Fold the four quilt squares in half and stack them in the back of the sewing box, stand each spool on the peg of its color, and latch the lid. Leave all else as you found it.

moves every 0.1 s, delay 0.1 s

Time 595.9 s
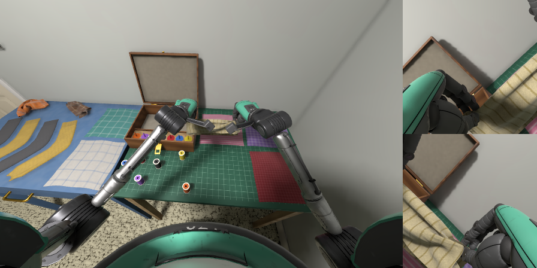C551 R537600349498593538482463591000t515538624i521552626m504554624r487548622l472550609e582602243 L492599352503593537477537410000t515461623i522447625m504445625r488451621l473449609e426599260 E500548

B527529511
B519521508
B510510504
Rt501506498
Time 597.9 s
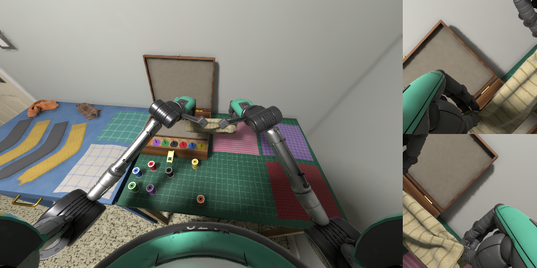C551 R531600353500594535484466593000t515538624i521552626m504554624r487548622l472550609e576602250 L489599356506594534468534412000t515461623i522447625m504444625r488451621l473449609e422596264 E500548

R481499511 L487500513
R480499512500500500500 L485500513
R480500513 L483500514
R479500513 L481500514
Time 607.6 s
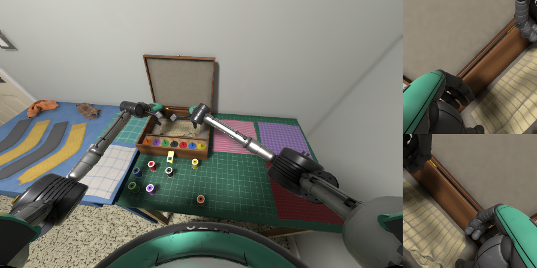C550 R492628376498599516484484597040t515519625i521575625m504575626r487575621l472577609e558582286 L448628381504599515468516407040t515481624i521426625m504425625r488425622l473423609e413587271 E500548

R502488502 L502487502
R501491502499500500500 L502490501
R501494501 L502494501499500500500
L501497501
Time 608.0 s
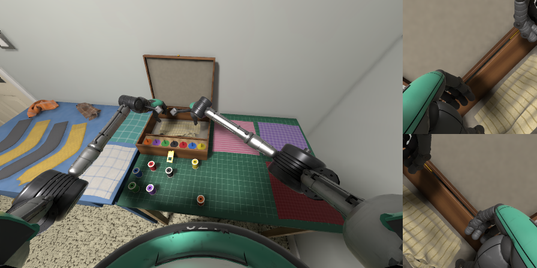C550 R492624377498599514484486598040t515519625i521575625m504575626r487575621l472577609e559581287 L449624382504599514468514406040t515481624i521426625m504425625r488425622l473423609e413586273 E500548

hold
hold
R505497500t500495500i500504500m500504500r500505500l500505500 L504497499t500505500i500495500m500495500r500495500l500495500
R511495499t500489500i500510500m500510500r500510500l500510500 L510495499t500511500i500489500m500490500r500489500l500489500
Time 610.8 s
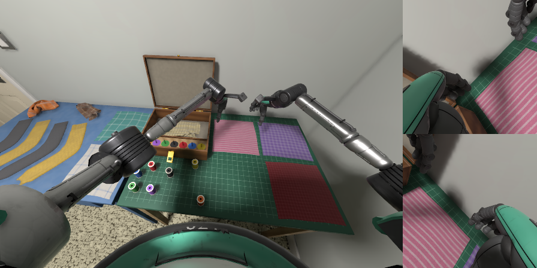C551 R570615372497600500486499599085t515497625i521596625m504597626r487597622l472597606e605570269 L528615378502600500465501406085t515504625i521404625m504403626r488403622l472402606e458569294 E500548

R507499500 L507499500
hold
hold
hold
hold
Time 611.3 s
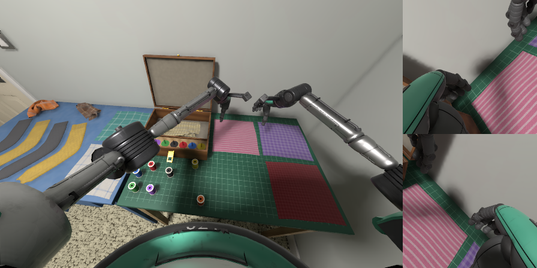C551 R572615372498600500486499599085t515497625i521596625m504597626r487597622l472597606e606570269 L530614378502600500465501406085t515504625i521404625m504403626r488403622l472402606e460568294 E500548

hold
R500502500 L500502500
R500508500e498512500 L500508500e503512498
R500515499e497523500 L500515499e504525497
R500523499499500500500e497530500 L499523499e503532497
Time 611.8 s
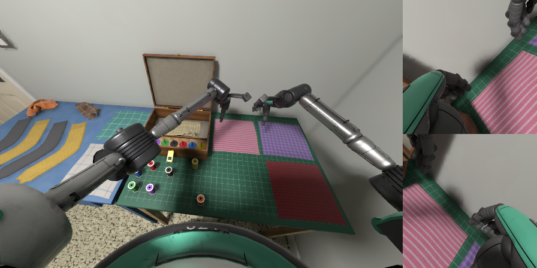C551 R572616372497600500486500599085t515497625i521596625m504597626r487597622l472597606e605571268 L530615377502600500465501406085t515504625i521404625m504403626r488403622l472402606e461570292 E500548

R501526501e496530500 L500526501e504531497
R500525500e498528500 L500524501e504528499
R499520500e500525500 L500520500e502527500
R500517500e500524501 L500518499500500500500e501527501
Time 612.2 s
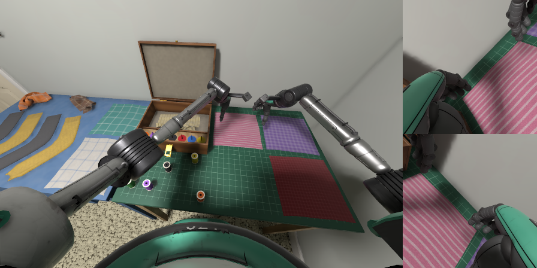C552 R572617369497600500486500599085t515497625i521596625m504597626r487597622l472597606e604573265 L530616375502600500465501406085t515504625i521404625m504403626r488403622l472402606e462571289 E500548

R500519499e500525501 L500520499e501527500
R500520499e500524501 L499520500e501527501
R500518500e500524501 L500518500e501527501
R500518500e500524501 L500518500e502527501
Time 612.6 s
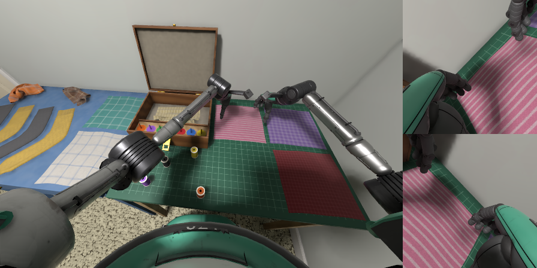C554 R572616366498600500486500599085t515497625i521596625m504597626r487597622l472597606e604575262 L530615371502600500465501406085t515504625i521404625m504403626r488403622l472402606e462575286 E500548

R500517500e500524501 L500517500e503528500
R500513500e501524502 L500513500e503528500
R500506500e500519502 Le503522500
R500500500e500509501
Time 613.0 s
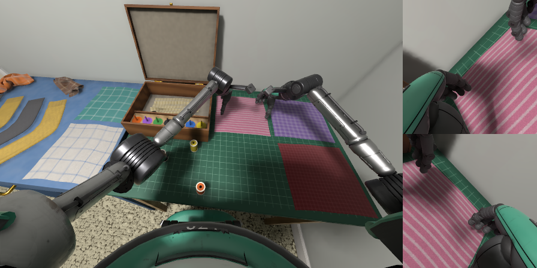C556 R572612362498600500486500599085t515497625i521596625m504597626r487597622l472597606e605575259 L530611367503600500466501406085t515504625i521404625m504403626r488403622l472402606e463577282 E500548

hold
hold
R499501499
hold
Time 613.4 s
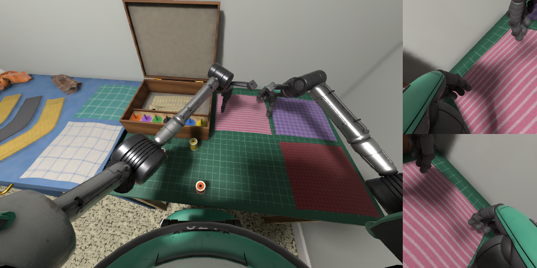C556 R572611362498600500486500599085t515497625i521596625m504597626r487597622l472597606e605575259 L530610367502600500465501406085t515504625i521404625m504403626r488403622l472402606e463577282 E500548

R500502500 L500502500
R500502500 L500502500
R500504499 L500504500e496499502
R500505499 L500505500e494498503
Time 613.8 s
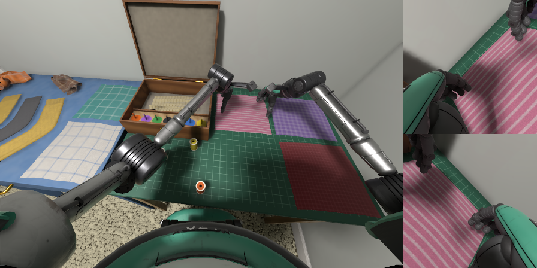C556 R572612362498600500486500599085t515497625i521596625m504597626r487597622l472597606e604576259 L530611367502600500465501406085t515504625i521404625m504403626r488403622l472402606e463577282 E500548

R500507500 L499507500e495499502
R500508500501500500500 L500508500e496499501
R500509499 L500509500e496499501
R500508499 L499508500e496499502
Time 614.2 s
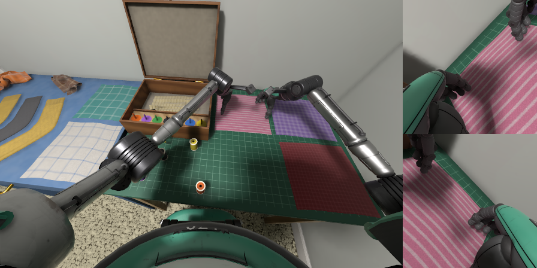C556 R572616362498600501486499599085t515497625i521596625m504597626r487597622l472597606e604577258 L530615367502600500465501406085t515504625i521404625m504403626r488403622l472402606e461576283 E500548

R499508500 L500507500e496499502
R499508500 L500507500e496499502
R500506500 L500506501e496498502
R500504499 L500504500e497498502
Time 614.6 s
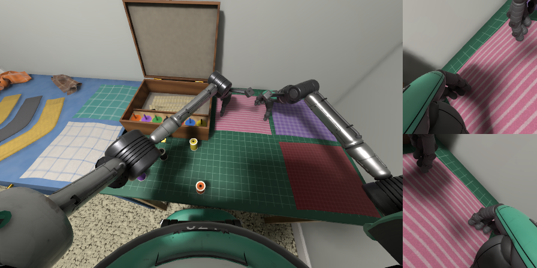C556 R572619362498600500486499599085t515497625i521596625m504597626r487597622l472597606e604578258 L530618368502600500465501406085t515504625i521404625m504403626r488403622l472402606e459576284 E500548

L500502500501500500500e497499501
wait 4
R500501500 L500501500
R500502500m500499499 L500502500
Rt501500499
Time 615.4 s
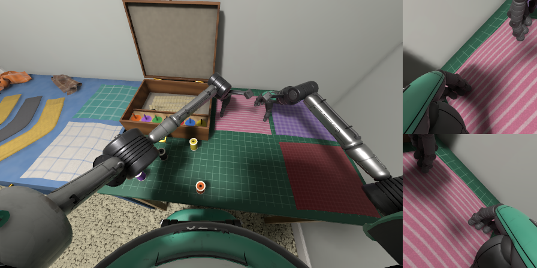C556 R572619362498600501486499599085t515497625i521596625m504597626r487597622l472597606e604578258 L530619368502600501465502406085t515504625i521404625m504403625r488403622l472402606e459575285 E500548

R500502500 L500503500
hold
R500502500m500500501
Lt501499500
Rt501501501
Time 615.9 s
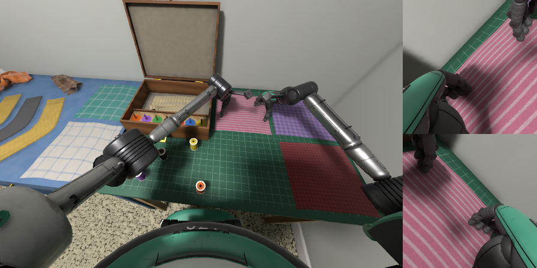C556 R572620362498600501486499599085t515496624i521596625m504596625r487597622l472597606e604578258 L530619368502600501465502406085t515504624i521404625m504403625r488403622l472402606e459576285 E500548

hold
Rm500501500
Rt500504500i500497500m500498500r500497500l500498501 Lt501497500i500502500m500503500r500502500
Rt500510500i500492500m500492500r500492500l500493503 Lt500491500i500508500m500508500r500508500l500505502
Rt500512500i500488500m500488500r500488500l500489503 Lt500487500i500512500m500512500r500511500l500508503
Rt500513500i500488500m500488500r500488500l500489502 Lt500486500i500511500m500512500r500511500
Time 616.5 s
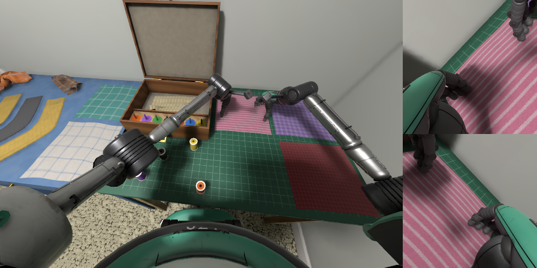C556 R572619362498600501486499599081t515498624i521593625m504596625r487594622l472595607e604578258 L530619368502600501465502406082t515502624i521407626m504404625r488406622l472403606e459576285 E500548

Rt500513500i500490500m500488500r500489500l500494500 Lt500487500i500511500m500512500r500511500l500509502
Rt500512500i500495500m500489500r500495500l500496500 Lt500488500i500505500m500511500r500505500l500507501
Rt500506500i500497500m500495500r500496500l500496500 Lt500494500i500504500m500505500r500505500l500506500
Rt501505500m500495500 Lt501495500m500505500l500504500
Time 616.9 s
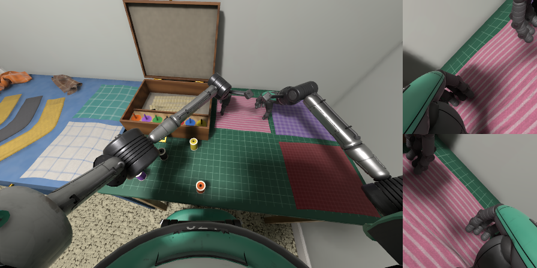C556 R572619362498600501486499599056t514510624i521579626m504583626r487580622l472583609e604578258 L530619368502600501465502406057t514491624i521420626m504417625r488419622l472416609e459575285 E500548

Rt501505500 L499503500t501495500m500505500l500503500
hold
Rt500502500i500499500m499499500r500499500l500499500 Lt500498500i500501500m500501500r500502500l500503500
Rt501515499i499492499m500496499r500496500l500496500 Lt501484499i500508499m500503499r500504500l500505500
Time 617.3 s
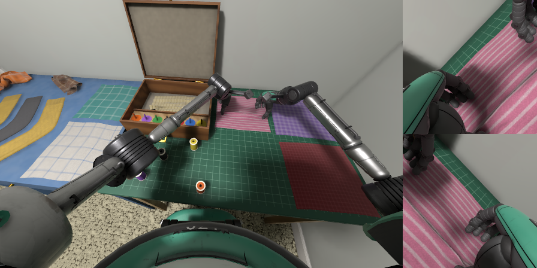C556 R572619362498600501486499599054t515511624i521578626m505582626r487578622l472580609e604578258 L530619368502600501465502406054t515489624i521422626m504419625r488422622l472419609e459576285 E500548

Rt502528495i499485497m500492498 Lt502472495i500515497m500507498
Rt503535493i499483497m500490498r500496500l500496500 Lt503466493i500516497m500509498r500503500l500503500
R500502502t500496501i500508501m500500501r500503500l500503500 Lt500506501i500493501m500500501r500497500l500496500
Li500487502
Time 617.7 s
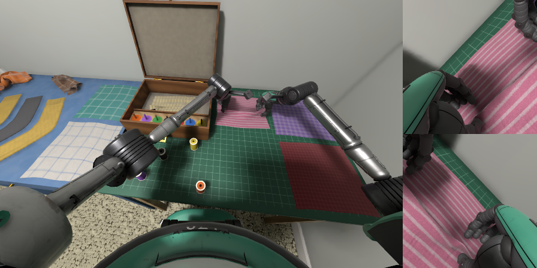C556 R572620362498600501486499599016t517538620i520563623m504575624r487574622l472576609e603578258 L530619368502600501465502406016t517462620i521437623m504425624r488426622l472424609e459576285 E500548

R500500499t498478504i501513502m499504502 L500500500i500486502m500496502
Rt499487501m499504501 Lt499514501m500496501
Rt499489501 Lt499511501i500498500
Lt500510501
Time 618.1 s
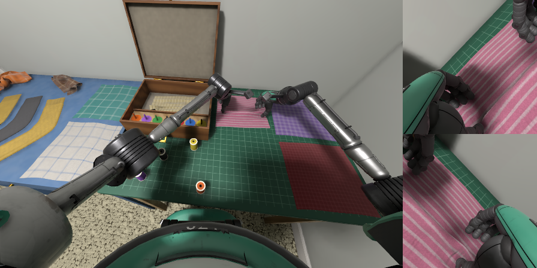C556 R572619362498600501486499599043t515519624i521578626m504578625r487578622l472580609e603578258 L530619368502600501465502406043t515481624i521422625m504423625r488422622l472420609e459575285 E500548

Rt500491501 Lt500509501i500501500
Rt500492500
Rm501499500
Lm500501500
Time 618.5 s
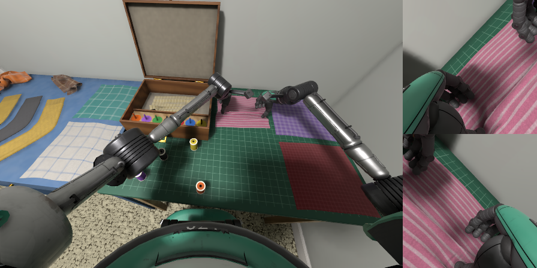C556 R572619362498600501486499599048t515515625i521578626m503579626r487578622l472580609e603578258 L530619368502600501465502406048t515485625i521422625m504421626r488422622l472420609e459575285 E500548

hold
Rt500497500 Lt501505500
R500502499499500500500m500498499 L499502499499500500500
R500502500498500500500t500498500 L499502499498500500500t501504500
R500502500498500500500t500499500 L500503499498500500500
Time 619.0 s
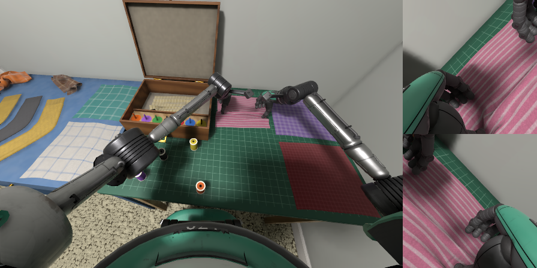C556 R572619362498600500486500599050t515513624i521578626m504579625r487578622l472580609e603578258 L530619368502600500465501406052t515489625i521422625m504421625r488422622l472420609e459575285 E500548

Lt500497500m500502500
R500502499499500500500t500503500m500498500 Lt500495500
Lm500503500
R500503499t500503500
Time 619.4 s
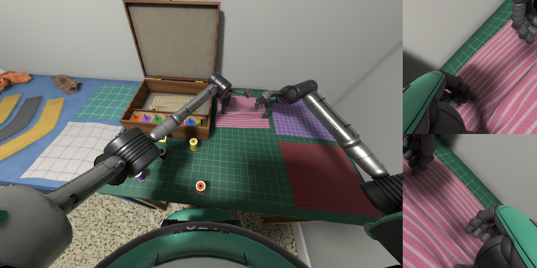C556 R572619362497600499486501599050t515513624i521578626m504578625r487578622l472580609e603578259 L530619368502600500465500406049t515486625i521422625m504421625r488422622l472420609e459575285 E500548

Rt500502500
Rm500498501 Lm500503500
Lm500504500
hold
Rt500501500i500498500r500499500l500499500 Lt500499500i500501500m500503500r500501500
Rt500505500i500494500m500494500r500495500l500495500 Lt500495500i500505500m500501500r500505500l500504500
R500503498m500495500 L499503498
